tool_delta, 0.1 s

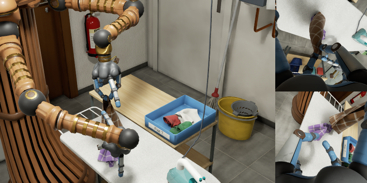R -142 1097 1364, -31 64 70, 91 0 41, 21, tips 0 -21 176, 142 0 160, 0 19 175, -143 0 160. L -153 947 1525, 6 99 -15, 93 0 36, 0, tips 0 6 176, 139 0 161, 1 -12 178, -140 0 160. Base. Camera 2124, -1 52 86, 100 2 0

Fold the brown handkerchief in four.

R512513511512499490512t500495503i504500497m500507503r497500497 L500499500500494501500t500496497i501500499m500511493r499499499 B500500500
